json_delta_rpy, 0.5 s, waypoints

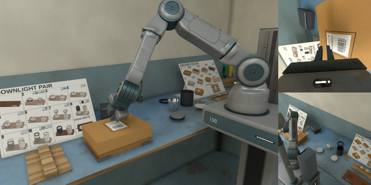R 487 -371 129, -1 -74 -68, -1 68 -74, 13. Base. Camera 825 393 469, -52 -81 -27, -84 55 -3

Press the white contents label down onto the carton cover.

{"arm": {"position": {"x": 1.5, "y": -6.9, "z": -25.0}, "rotation": {"roll": -0.1, "pitch": -0.1, "yaw": 0.2}}, "base": {"forward": -0.1, "left": 0.0, "turn_left": 0.0}}
